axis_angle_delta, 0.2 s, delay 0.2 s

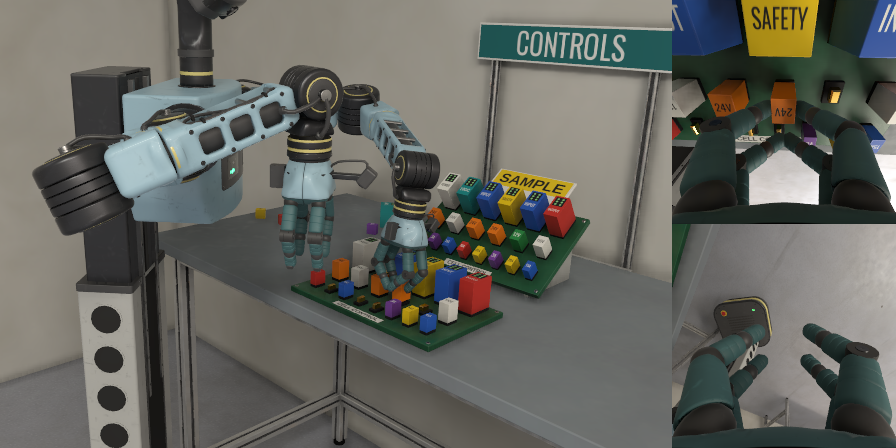R 296 -385 223, 0 0 -100, -10 -99 0, 36, tips 18 -26 131, 19 26 131, -19 26 131, -19 -26 131. L 433 -63 56, -12 -7 -99, 72 -69 -4, 15, tips 18 15 130, 19 -16 130, -19 -4 126, -19 5 126. Base. Camera 379 -1309 541, -5 96 -28, 100 6 2

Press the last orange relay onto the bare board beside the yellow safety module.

right position: 0.1 0.0 0.0; rotation: -0.11 0.99 0.05 0.1; gripper: 3.6; index: 0.0 0.0 0.0; middle: 0.0 0.0 0.0; ring: 0.0 0.0 0.0
left position: 0.0 0.1 -1.1; rotation: -0.14 0.99 -0.06 0.3; gripper: 0.0; thumb: 0.0 -2.4 -1.2; index: 0.0 3.5 -2.1; middle: 0.0 2.3 -1.6; ring: 0.0 -2.3 -1.6
base: 0.0 0.0 0.0
